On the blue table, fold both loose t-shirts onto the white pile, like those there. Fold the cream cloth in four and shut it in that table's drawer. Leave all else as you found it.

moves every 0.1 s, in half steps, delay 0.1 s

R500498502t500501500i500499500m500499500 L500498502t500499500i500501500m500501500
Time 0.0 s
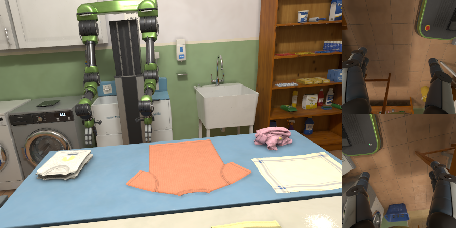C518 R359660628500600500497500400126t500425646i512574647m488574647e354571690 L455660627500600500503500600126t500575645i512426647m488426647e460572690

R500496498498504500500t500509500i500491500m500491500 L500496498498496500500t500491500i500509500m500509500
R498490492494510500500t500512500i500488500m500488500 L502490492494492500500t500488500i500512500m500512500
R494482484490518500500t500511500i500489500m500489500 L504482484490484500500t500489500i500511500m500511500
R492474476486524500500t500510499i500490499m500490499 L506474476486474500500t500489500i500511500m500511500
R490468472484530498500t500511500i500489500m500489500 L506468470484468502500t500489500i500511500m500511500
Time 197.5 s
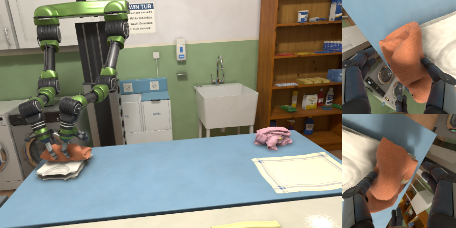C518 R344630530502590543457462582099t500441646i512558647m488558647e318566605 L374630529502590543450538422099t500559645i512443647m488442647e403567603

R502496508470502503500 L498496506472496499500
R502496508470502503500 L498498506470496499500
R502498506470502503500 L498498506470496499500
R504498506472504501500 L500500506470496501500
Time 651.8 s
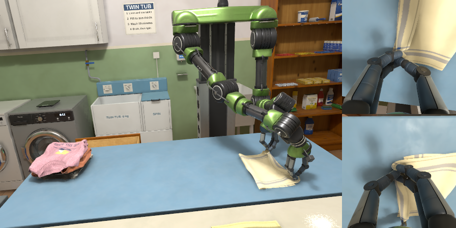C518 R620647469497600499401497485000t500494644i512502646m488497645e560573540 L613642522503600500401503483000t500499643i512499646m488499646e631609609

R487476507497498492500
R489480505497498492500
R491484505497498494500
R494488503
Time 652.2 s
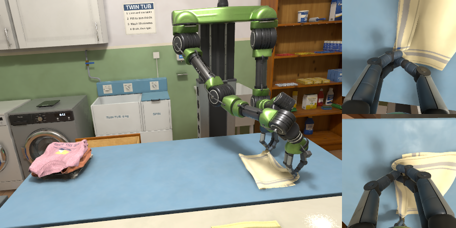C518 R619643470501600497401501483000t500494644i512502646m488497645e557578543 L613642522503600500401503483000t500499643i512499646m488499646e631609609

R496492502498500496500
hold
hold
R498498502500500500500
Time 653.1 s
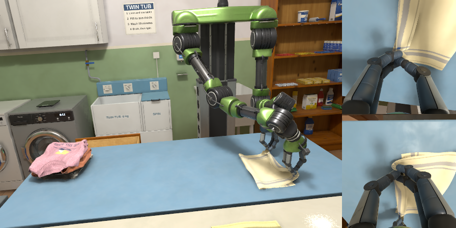C518 R618641470503600497402503483000t500494644i512502646m488497645e556579543 L612641522503600500401503483000t500499643i512499646m488499646e631609608

R474448499 L474456499502500504500
R468442499 L468450499
R464440498498498500500 L464446498502500504500
R458442497 L462448500500500504500
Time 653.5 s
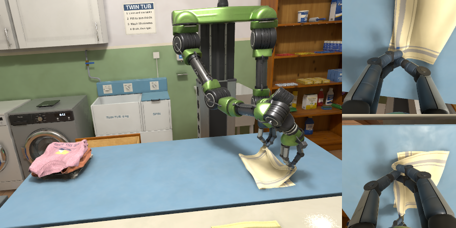C518 R614632469503600496402503483000t500495644i512502646m488497645e553581545 L608633522501600501401501483000t500499643i512499646m488499646e630609605

R456442497 L458448499499500506500
R452444497 L456450499499500506500
R450448499 L452452499499500506500
R444454498 L450456497499500506500
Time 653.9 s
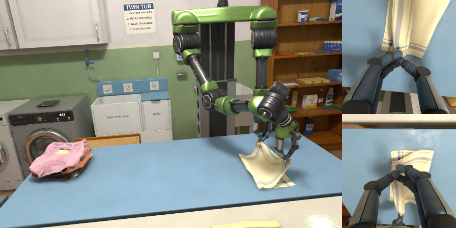C518 R607624468504600495402503482000t500495644i512502646m488497645e550583545 L601626521498600500401498483000t500499643i512499646m488499646e629608601

R442458498 L446460496499500506500
R438462497 L444466498499500506500
R436466497 L440470497499500508500
R434470497 L440474497499500508500
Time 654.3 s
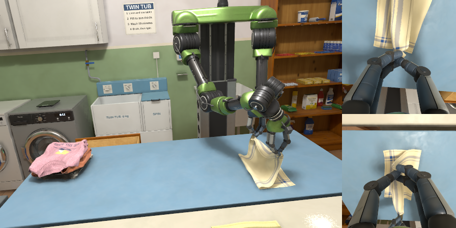C518 R597618468504600495402503482000t500495644i512502646m488497645e546584545 L592620521495600500402495483000t500499643i512499646m488499646e628608597

R434474497 L438476497499500508500
R432478497 L438480497499500508500
R432482497 L436482495499500508500
R430488496 L436488497499500508500
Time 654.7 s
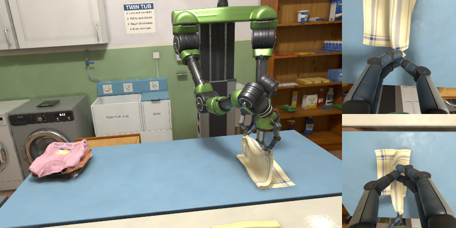C518 R587614467504600495402503482000t500495644i512502646m488497645e541586544 L583616520491600500402491483000t500499643i512499646m488499646e625607594

R430490496 L434492497499500508500
R430496496 L436496497499500508500
R430502494 L434502497499500508500
R430508496 L436506497499500508500
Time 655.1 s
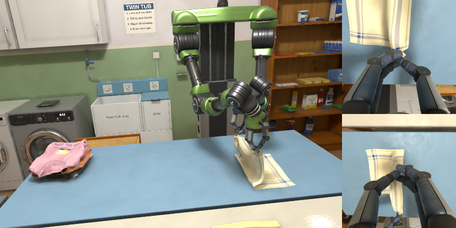C518 R575613466504600495402503482000t500495644i512502646m488497645e536587544 L572616519487599499402487483000t500499643i512499646m488499646e623606592

R430512496 L436510497499500508500
R432516497 L436514497499500510500
R434518497 L436516497499500510500
R434522497 L438520497499500510500
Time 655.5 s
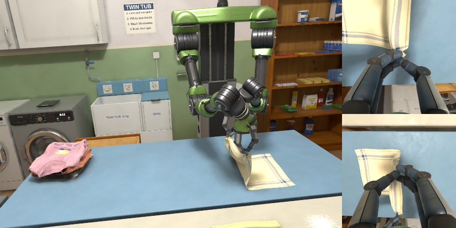C518 R564616465504600495402503482000t500495644i512502646m488497645e531588545 L561618518482598499403483483000t500499643i512499646m488499646e621606591

R436526497 L440522497499500508500
R436530497 L442526498499500508500
R440534497 L442530500499500508500
R442538498 L444534498499498508500
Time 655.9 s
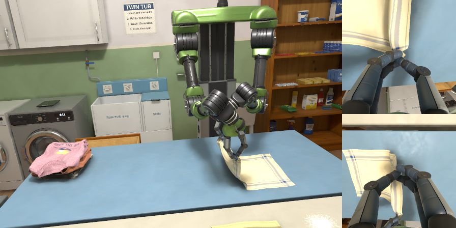C518 R554621464504600495402503482000t500495644i512502646m488497645e527590546 L552622517478598499404479483000t500499643i512499645m488499646e619606590

R444540498 L446538498499498508500
R448542496 L450540499499500508500
R450546497 L452544499497500508500
R454550499 L454546499
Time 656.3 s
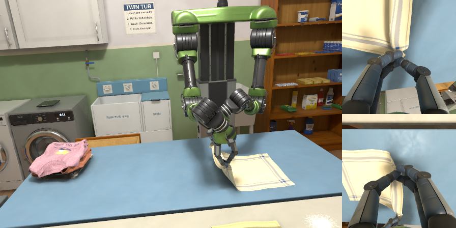C518 R545627463504600495402503482000t500495644i512502646m488497645e523591547 L543629517475597499405475483000t500499643i512499645m488499646e617605590

R454552499 L456550499499500506500
R458554499 L458552499499500506500
R460554500 L462554500
R464556500 L466556500
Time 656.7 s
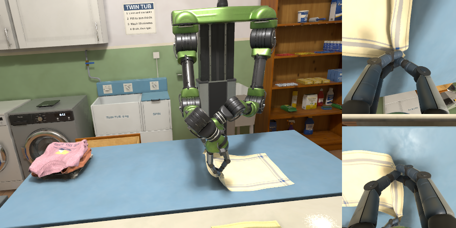C518 R538636463504600496402503482000t500495644i512502646m488497645e520591548 L536637516472596499405472483000t500499643i512499645m488499646e616605590

R466556498 L470556501498500504500
R472552499 L476550499
R478544498 L482542500
R486534498 L488532501
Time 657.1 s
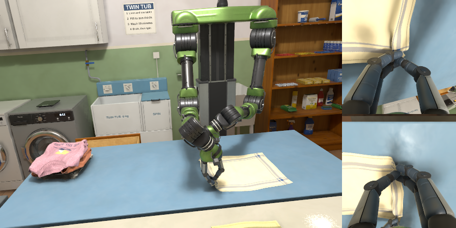C518 R533645462504600496402503482000t500495644i512502646m488497645e518591548 L531645516471596498406471483000t500499643i512499645m488499646e614605590

R490524499 L494524501
R494514501 L496514502
hold
hold
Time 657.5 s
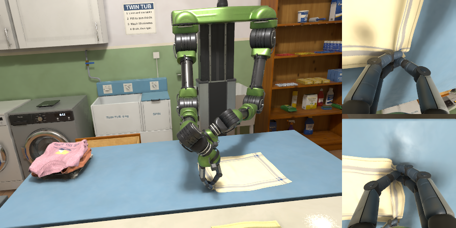C518 R532648462504600495402503482000t500495644i512502646m488497645e518591548 L530649515471596498406471483000t500499643i512499645m488499646e614605590

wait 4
R504498502 L504500502
hold
hold
R504498502
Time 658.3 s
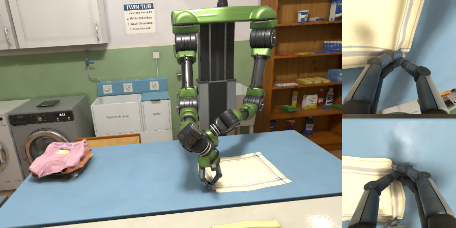C518 R532649462503600495402503482000t500495644i512502646m488497645e518591548 L530649516471596498406471483000t500499643i512499645m488499646e614605590

L502498502
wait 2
R498498502i500479489m500485491 L500498502t500479486i500517490m500519489
R496496502500502500500t500514492i500490494m500495496 L498496502t500490493i500507495m500508494
R494494501t500492499i500511499m500514500 L496494502t500513500i500487500m500488499
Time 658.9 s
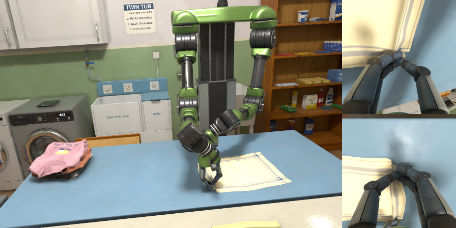C518 R532649462503600495402503482000t500494644i512502646m488498645e518591548 L530649516471596498406471483000t500499643i512499645m488499646e614605590

R494494501t500481501i500520500m500528502 L496494502t500529502i500479501m500475501
R494494501t500478502i500520501m500524502 L494494501m500479501
R494494501t500479502i500522501m500522502 L494494501t500523503i500479502m500480502
R494494501t500489501i500513501 L494496501i500486501m500490500
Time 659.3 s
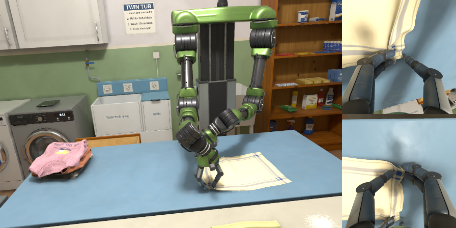C518 R530648462504600496402503483031t500475645i512522647m488523647e517591548 L529648515471596498406471483031t500526645i512479646m488477647e613604589

R496494502t500495500i500507500 L494496501i500491500m500494500
R496494502 L496496502i500497500
R496494502 L496494502
R496496502
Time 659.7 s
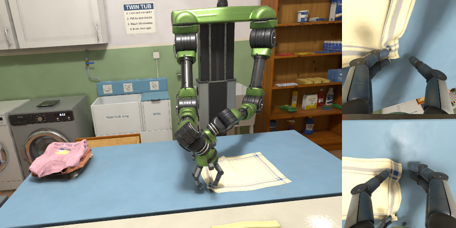C518 R529647461504600495402503483042t500470645i512529647m488529647e517591548 L528648515471596498406471483042t500530646i512471647m488471647e613604589

hold
L500498502
hold
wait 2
R502484502 L502486502
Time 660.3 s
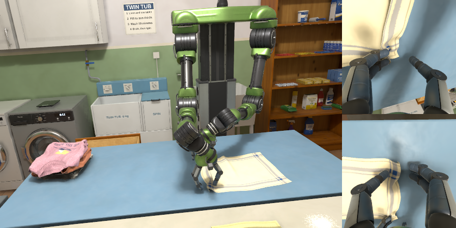C518 R529647461504600495402503483042t500470645i512529647m488529647e517591547 L527647515471596498406471483042t500530646i512471647m488471647e613604589

R504470504 L502470502
R506448505498500502500 L504450502
R511436505 L508436503500500498500
R528434505500504502500 L524434505498500496500
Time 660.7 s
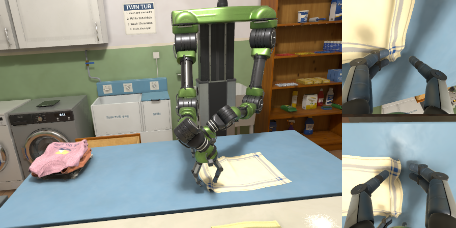C518 R529641462503600495402502483042t500470645i512529647m488529647e517591548 L528641515471596498406471483042t500530646i512471647m488471647e612604588

R547442507504506504500 L544442507499502492500
R564454507504508504500 L561456509499502490500
R574466508504508504500 L573466510501504490500
R580478509504506502500 L577478512501504488500
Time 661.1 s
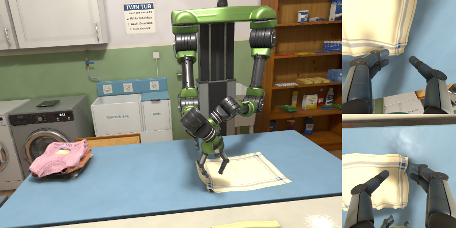C518 R538633462501600496401500486042t500470645i512529647m488529647e521591548 L536633516475597497404475484042t500530646i512471647m488471647e615605590

R584488509504504502500 L579486513502504486500
R584494509 L579494513502504484500
R584496509 L577498510502504484500
R584498509 L575498510500504484500
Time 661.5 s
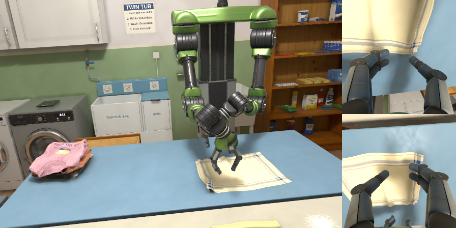C518 R551632464499600498401499488042t500470645i512529647m488529647e526591548 L548632518482598499403482486042t500530646i512471647m488471647e618606592

R582498509 L575498510500502482500
R573498510 L567498509500502484500
R561498509 L555498508502502486500
R548498507 L542500507
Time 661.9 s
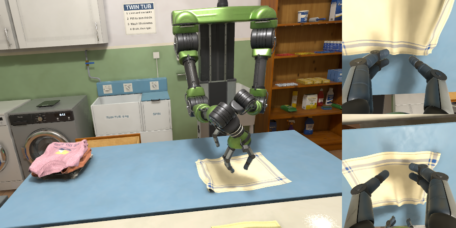C518 R563632465499600498401499488042t500470645i512529647m488529647e531590548 L560632519491600499401491488042t500530646i512471647m488471647e621607594

R536500506 L530500505501502492500
L520500504
hold
R504498502
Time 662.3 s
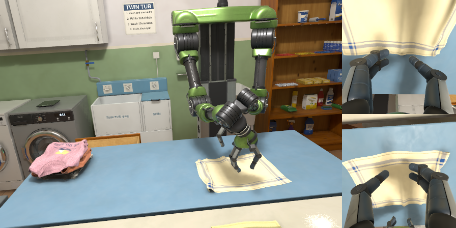C518 R567632465499600498401499488042t500470645i512529647m488529647e532590548 L564632520494600499401494488042t500530646i512471647m488471647e622607595

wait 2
R502506500 L500506502
R502514500 L500514502
R504528498500502502500 L500528502500500498500
R504536498 L498536502500502496500
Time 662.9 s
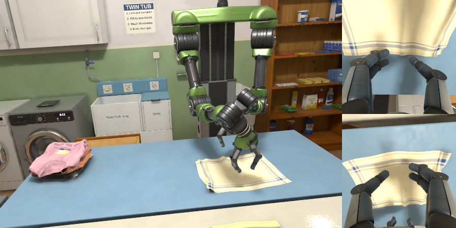C518 R567633465500600498401499488042t500470645i512529647m488529647e533590548 L564633520494600499401494489042t500530646i512471647m488471647e622607595

R504542496 L498544502
R504546496500502502500 L498546502500502496500
R504546496 L498548502500502496500
R504546496500502502500 L498546502
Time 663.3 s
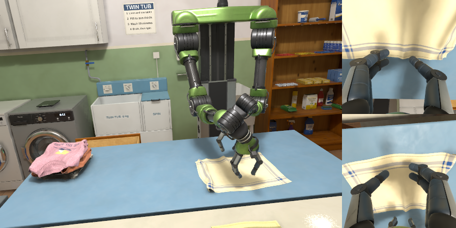C518 R568640464498600498401498489042t500470645i512529647m488529647e533590548 L563640519496600500401496490042t500530646i512471647m488471647e622607596

R504540498 L500540504500502496500
R504534498500502502500 L500534504
R504524500 L500526502
R502518500 L500520502
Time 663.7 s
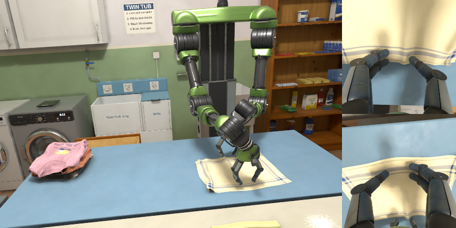C518 R569647463497600498401497490042t500470645i512529647m488529647e534589547 L563647520498600500400498491042t500530646i512471647m488471647e622607596

hold
hold
hold
hold
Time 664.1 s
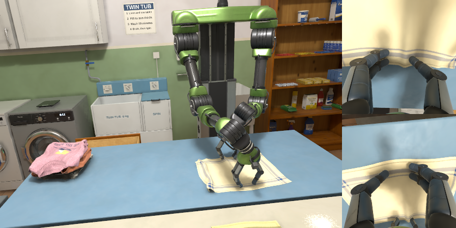C518 R569649463497600498400497491042t500470645i512529647m488529647e534589547 L563649520498600500400498491042t500530646i512471647m488471647e622607596

L500500502
hold
R502500502
R502504502 L500502502
R500506502 L500506502
R500508502 L500508502
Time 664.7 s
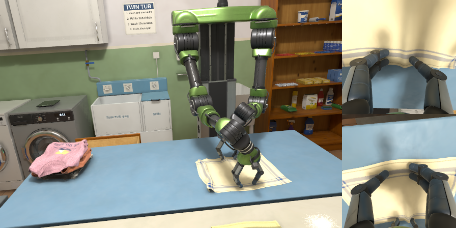C518 R569650463497600498400497491042t500470645i512529647m488529647e534589547 L563649520498600500400499491042t500530646i512471647m488471647e622607596

R500510502 L500508502
R500510502 L500508502
R500510502 L502508502
L502508502
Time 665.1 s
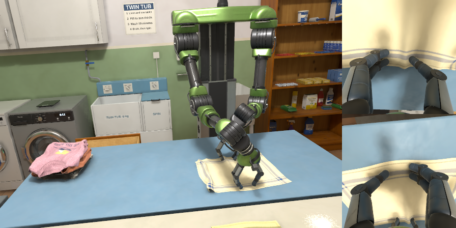C518 R569651463498600498400497490041t500470645i512529647m488529647e534589547 L563650520499600500400499491042t500530646i512471647m488471647e622607596

R498508502
R498506502
Rt500499501 L500506502i500499500
L500506502500500500500
Lt500500499m500499500
hold
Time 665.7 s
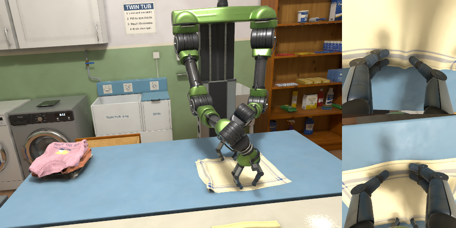C518 R569651463498600498400498490041t500470645i512529647m488529647e534589546 L563651520499600500400499491042t500530645i512471646m488471646e622607596

Lm500499501
Li500499501
Rt500498501
Rt500504500i500495500m500495500 Lt500496501i500504501m500504501
Li500505500
Rt500505500i500495500m500495500 Lt500496500m500505500
Rt500505500i500495500m500495500 L500504502t500495500i500505500m500505500
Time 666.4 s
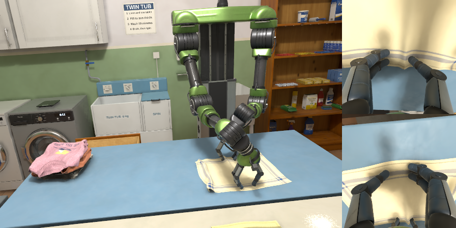C518 R569650463498600498400498490037t500472645i512525647m488525647e534589546 L563650520499600500400499491037t500527646i512474647m488473647e622607596

Ri500495500m500495500 Lt500494500i500505500m500505500
Rt500505500i500495500m500495500 Li500505500m500504500
Rt500505500i500495500m500495500 L500506502t500495500i500505500m500504500
Ri500495500m500495500 Lt500494500i500505500m500504500
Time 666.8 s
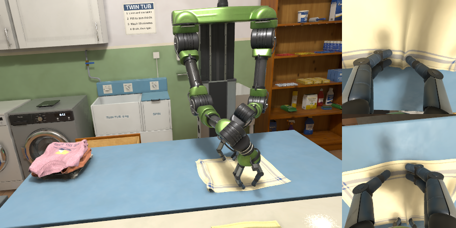C518 R569650463498600498400498490029t500474645i512520647m488520647e534589546 L563650520499600500400499491026t500522646i512479646m488478646e622607596

Rt500505500i500495500m500495500 Lm500504500
R498508504t500505500i500495500m500495500 L500504502t500495500i500504501m500504501
Rt500505500i500495500m500495500 Lt500495500i500504501m500504501
R496510504t500505500i500495500m500495500 L500506502t500495500i500505500m500504500
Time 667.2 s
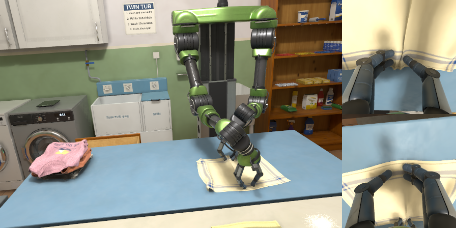C518 R570650463498600498400498490020t500478646i512515647m488515647e534589546 L563650520499600500400499491016t500516646i512483647m488482646e622607596

Rt500505500i500495500m500495500 Lt500495500i500505500m500505500
Rt500505500i500495500m500495500 Lt500495500i500505500m500505500
Rt500505500i500495500m500495500 Lt500495500i500505500
R496508504t500505500i500495500m500495500 L500504502t500495500i500505500m500504500
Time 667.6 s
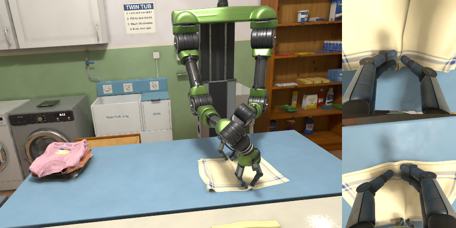C518 R570650463498600498400498490011t500481646i512509647m488509647e534589546 L563650520499600500400499491005t500510646i512488646m488488646e622607596

Rt500505500i500495500m500495500 Lt500494500i500505500m500504500
Rt500506500i500495500m500494500 L502506502i500505500m500505500
R496510504t500506500i500495500m500494500 Lt500499499i500505500m500505500
Rt500506500 Li500506500m500506500
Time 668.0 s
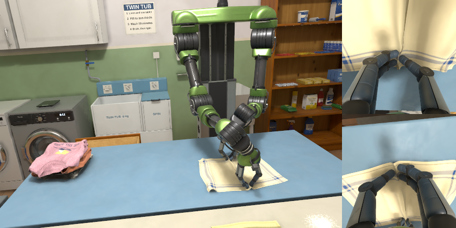C518 R569650463498600498400498491003t500484646i512504647m488504647e534589546 L563650519498600500400498491000t500508647i512491647m488490647e622607596

R496510504t500507499 Li500507499m500506499
R496510504t500505499i500497499 Li500502499m500506499
Rt500513495i500490496m500491496 Lt500493497i500505498m500504498
R496508504t500522489i500482491m500483491 Lt500483492i500512494m500512494
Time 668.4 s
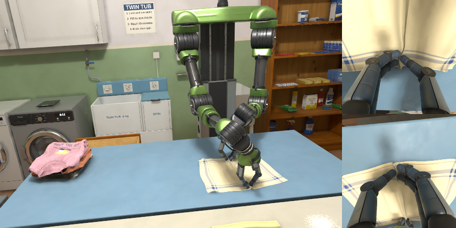C518 R569650463498600498400498491000t500486646i512503648m488501647e534589546 L563650519499600500400499491000t500511646i512494647m488493647e622607596

Rt500529483i500477486m500478487 L500506504t500474485i500520489m500519490
R498508504 L500504504t500472483i500523488m500521489
Ri500478487 Lt500472483
Rt500525486 L502506504i500522488
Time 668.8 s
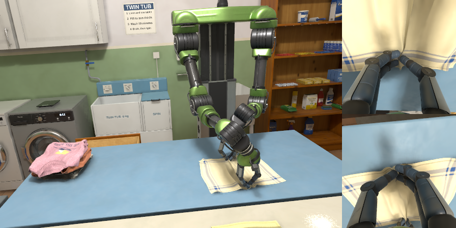C518 R569651463498600498400497491000t500489644i512500646m488499646e534589546 L563650519499600500400499491000t500510646i512494647m488494646e622607596

hold
hold
R500508502
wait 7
R500506502
hold
hold
hold
R500508504
hold
hold
hold
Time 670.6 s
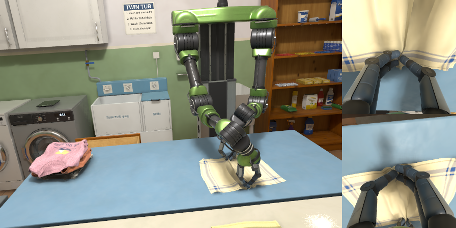C518 R569651463498600498400497490000t500489644i512500646m488499646e534589546 L563650519499600500400498491000t500510646i512494647m488494646e622607597

R498504504 L502504502
R498498504 L502498502
R497490506 L502492502
R497482506 L502484502
R499476506 L502478502
R499472506 L502472502
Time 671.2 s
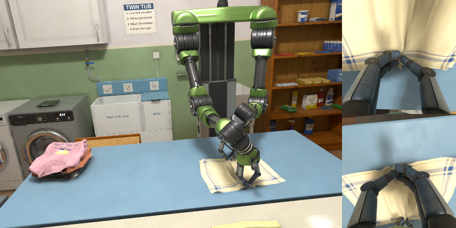C518 R569649463497600498400497490000t500489644i512500646m488499646e534590547 L563649519499600500400499491000t500510646i512494647m488494646e622607596

R501472506 L502472502
R502472504 L502472500500500502500
R502472502 L502474498
R500474502 L502474500
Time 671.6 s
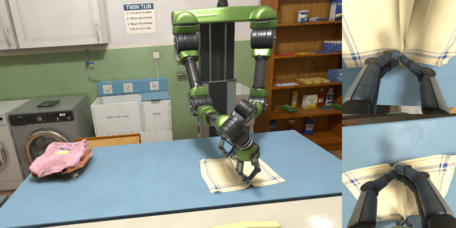C518 R569645464497600498400497491000t500489644i512500646m488499646e534590548 L563644519498600500400498491000t500510646i512494647m488494646e622607596

R500476502 L502476500502500502500
R500478504 L500478502
R500484502 L500484502500500502500
R502488502 L500488502
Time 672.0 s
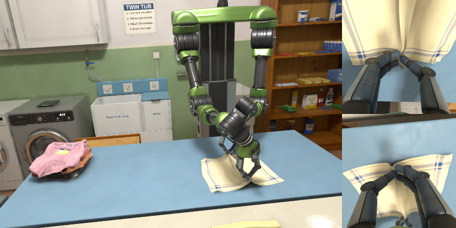C518 R569641464497600498400497491000t500489644i512500646m488499646e534590548 L563641519497600500400497491000t500510646i512494647m488494646e622607595

R502492502
hold
hold
hold
R500490502 L502490502
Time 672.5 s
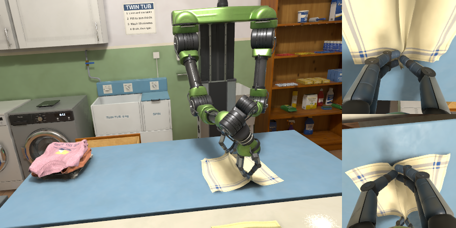C518 R569640464497600498400497491000t500489644i512500646m488499646e534590548 L563640519497600500400497491000t500510646i512494647m488494646e622607595

R500480502 L502480502
R500466502 L502466502
R500456502498500500500 L500456502498500502500
R500448502496500500500 L502450502
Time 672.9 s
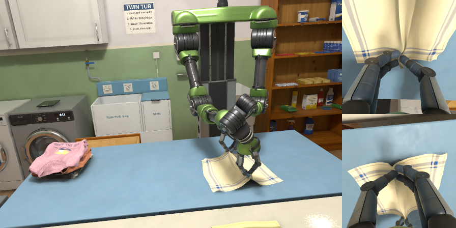C518 R569637464497600498400497491000t500489644i512500646m488499646e534590547 L564637519497600500400497491000t500510646i512494647m488494646e621607594

R500446502496500500500 L502446502
R502444502496500498500 L502446502
R502444502496500498500 L502444502
R500444502 L502444502498500500500
